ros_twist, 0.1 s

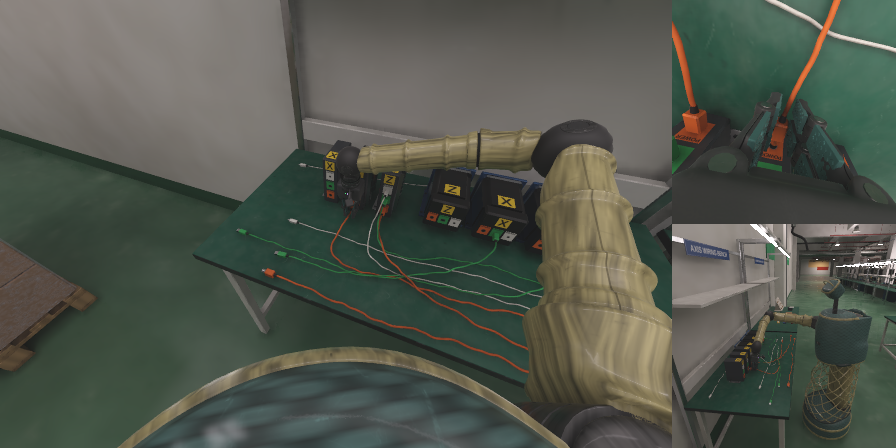R 777 -159 52, 14 -8 -99, 51 86 0, 18. Base. Head -8 47. Camera 129 -12 680, 68 -9 -73, -14 -99 0

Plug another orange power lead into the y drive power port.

twist: {linear: {x: 0.022, y: -0.015, z: 0.002}, angular: {x: 0.00, y: 0.00, z: 0.00}}
gripper: {position: 0.000}
cmd_vel: {linear: {x: 0.000, y: 0.000}, angular: {z: 0.00}}
head: {pan: 0.00, tilt: 0.00}
